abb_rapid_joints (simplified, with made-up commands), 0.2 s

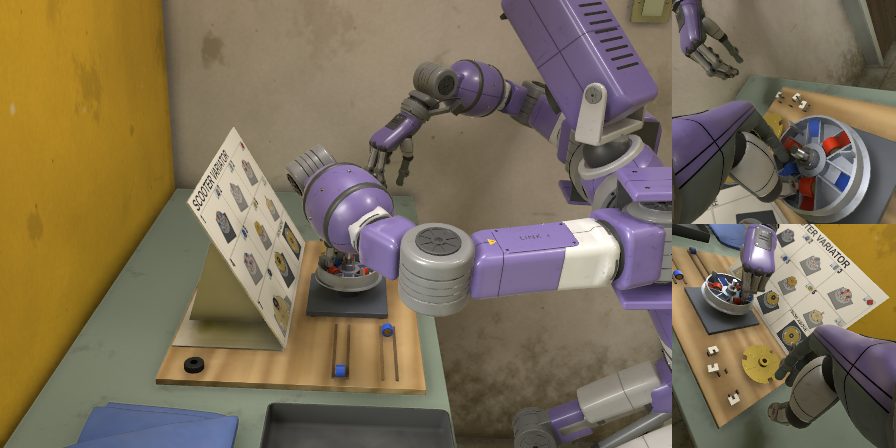R joints 127 83 -73 122 96 -68 5, 471 -271 149, 0 0 -100, 82 57 0, 29, tips 15 25 124, 23 69 126, 6 69 125, -10 40 66. L joints 122 23 -77 78 111 -74 -62, 556 -30 87, 12 -6 -99, 37 93 -1, 11, tips 15 -28 124, 15 -64 126, 7 -44 65, -10 -41 59. Torso joints 251. Base. Camera 441 1114 657, 9 -91 -40, -99 -11 2
T_ROB_R: MoveAbsJ [127.1,82.9,-72.9,121.6,96.1,-67.9,5.1], v10, fine, tool0;
T_ROB_R: g_MoveTo 28.5;
T_ROB_R: Set_thumb [14.7,25.0,124.3];
T_ROB_R: Set_index [23.5,68.5,125.6];
T_ROB_R: Set_middle [6.1,68.5,125.1];
T_ROB_R: Set_ring [-9.9,40.1,65.6];
T_ROB_L: MoveAbsJ [121.7,22.7,-77.3,78.2,111.1,-73.5,-61.8], v10, fine, tool0;
T_ROB_L: g_MoveTo 11.3;
T_ROB_L: Set_thumb [14.6,-27.8,124.3];
T_ROB_L: Set_index [15.3,-64.3,125.7];
T_ROB_L: Set_middle [6.6,-43.9,64.8];
T_ROB_L: Set_ring [-10.2,-41.1,59.3];
Set_torso [250.8];
Set_base [0.0,0.0,0.0];

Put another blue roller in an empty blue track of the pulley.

T_ROB_R: Set_thumb [14.9,25.1,124.3];
T_ROB_R: Set_middle [6.1,68.7,125.2];
T_ROB_R: Set_ring [-9.9,40.7,65.2];
T_ROB_L: g_MoveTo 10.7;
T_ROB_L: Set_thumb [14.6,-28.6,124.3];
T_ROB_L: Set_index [15.1,-65.2,125.7];
T_ROB_L: Set_middle [6.6,-43.4,69.9];
T_ROB_L: Set_ring [-10.3,-40.1,64.7];
